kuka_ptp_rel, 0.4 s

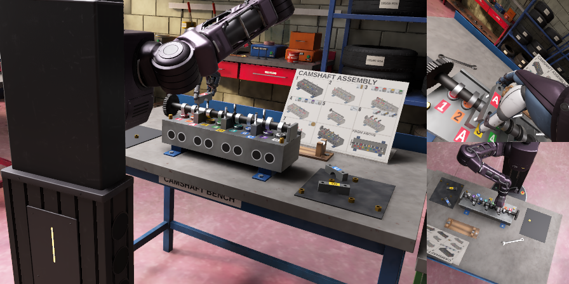R joints -54 147 58 131 65 -71 112, 451 -74 192, 4 3 -100, 99 -16 4, 78, tips 12 -8 104, 21 81 105, 5 82 106, -9 36 47, -18 35 43. Torso joints 640. Base. Camera -731 -566 445, 89 34 -31, 37 -93 5

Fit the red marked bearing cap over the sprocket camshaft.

PTP_REL {A1 -4.47, A2 -0.18, A3 0.23, A4 0.51, A5 -4.52, A6 -1.52, A7 1.95}
GRIP(63.0)
